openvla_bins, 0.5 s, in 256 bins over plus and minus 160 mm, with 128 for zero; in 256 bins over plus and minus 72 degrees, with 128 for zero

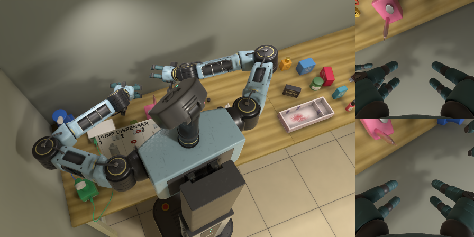R -93 -203 1449, -65 -9 76, -74 -14 -65, 60, tips 19 -38 120, 19 38 120, -19 38 120, -19 -38 120. L -223 -135 1396, 1 -31 95, -100 -7 -1, 59, tips 19 38 120, 19 -38 120, -19 -38 120, -19 37 120. Base. Camera 1472, -3 -46 -89

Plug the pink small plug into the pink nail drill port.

done
